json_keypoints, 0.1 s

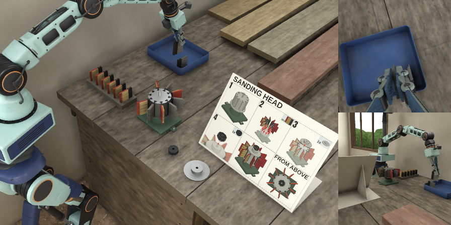R 787 -230 141, 37 -9 -92, -28 -96 -2, 8. Base. Camera -578 -928 1105, 65 35 -68, 50 -87 3
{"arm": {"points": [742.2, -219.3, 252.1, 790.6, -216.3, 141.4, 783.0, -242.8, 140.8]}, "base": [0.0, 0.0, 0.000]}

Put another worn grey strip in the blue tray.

{"arm": {"points": [741.8, -219.8, 248.1, 789.0, -220.4, 137.3, 783.5, -239.6, 136.9]}, "base": [0.1, -0.1, 0.000]}
